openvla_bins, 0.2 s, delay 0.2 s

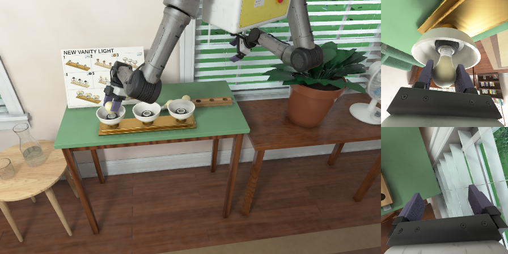R 236 -418 1542, -61 23 76, 5 -94 33, 94. L -368 -96 1288, -36 90 25, 75 43 -50, 46. Base. Camera 874, 2 -78 -63

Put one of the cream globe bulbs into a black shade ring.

128 128 128 128 128 128 255 128 127 127 128 128 128 102 128 128 128
